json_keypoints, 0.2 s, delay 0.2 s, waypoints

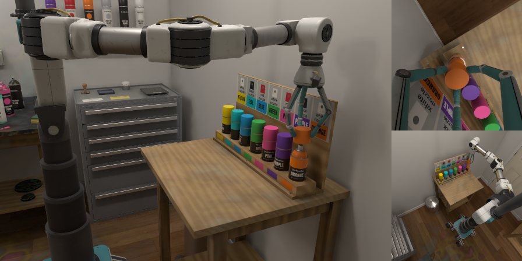R 703 -447 1049, 0 0 -100, -49 87 0, 44, tips 0 -28 198, 24 15 199, -25 14 199. Base. Camera 50 -1131 1364, 38 87 -33, 92 -40 1
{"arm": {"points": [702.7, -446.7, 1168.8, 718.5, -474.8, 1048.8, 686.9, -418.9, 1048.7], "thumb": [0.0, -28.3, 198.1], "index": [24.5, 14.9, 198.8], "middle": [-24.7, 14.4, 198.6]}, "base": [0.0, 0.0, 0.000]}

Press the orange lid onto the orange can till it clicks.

{"arm": {"points": [702.5, -448.1, 1129.2, 714.0, -469.9, 1009.1, 689.7, -426.4, 1009.3], "thumb": [0.0, -15.3, 196.1], "index": [4.0, 3.4, 192.8], "middle": [-5.5, 3.5, 192.1]}, "base": [-0.1, 0.1, 0.000]}
